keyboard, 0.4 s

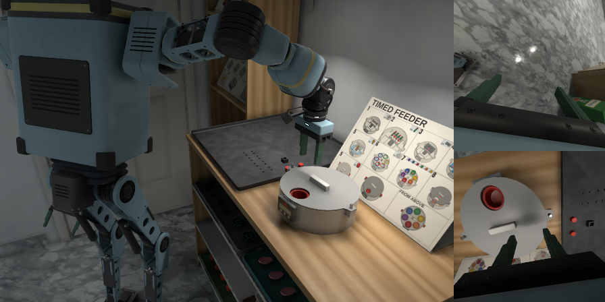R 243 503 901, 1 100 -1, -46 1 89, 55. L -742 996 1159, -37 76 -53, -91 -41 5, 110. Base. Camera 1454, -1 47 88, 100 1 0

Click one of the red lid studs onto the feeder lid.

R> a24 f12 w88 e3 x15
